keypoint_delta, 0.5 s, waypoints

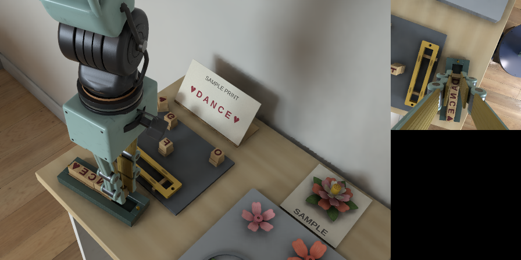R -91 659 426, 0 100 0, -53 0 -85, 19. Camera 727, 5 76 65, 100 -7 0

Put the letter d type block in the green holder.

R500513500495499492505499507
